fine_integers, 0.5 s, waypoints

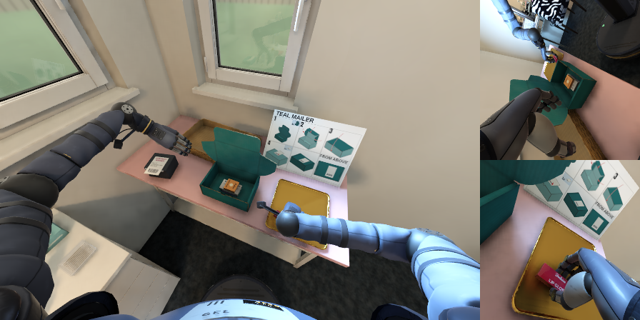R 409 -180 783, 0 0 -100, 84 -55 0, 25, tips 16 26 124, 21 66 125, 4 66 125, -13 65 122, -28 63 109. L 617 286 982, 47 -17 -87, 48 87 9, 76, tips 15 -2 124, 21 -92 126, 4 -92 125, -12 -93 122, -27 -94 107. Base. Head 2 48. Camera 129 3 1461, 67 2 -74, 3 -100 0
40880,-17983,78267,27625,14939,17,2536,1581,2588,12403,2053,6638,12534,389,6610,12500,-1284,6477,12185,-2779,6262,10912,61724,28631,98217,6848,25307,-600,7565,1512,-156,12420,2101,-9226,12551,404,-9216,12530,-1244,-9296,12160,-2730,-9377,10729,0,0,0,342,8376

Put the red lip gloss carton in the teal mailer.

43123,-13999,85326,27348,15372,52,1016,1635,3943,12095,2074,5713,12365,397,6131,12418,-1251,6253,12199,-2774,6257,10914,61715,28629,98232,6849,25305,-598,7611,1522,-171,12403,2098,-9261,12511,404,-9201,12530,-1249,-9319,12157,-2722,-9382,10726,2,-1,-1,364,8374
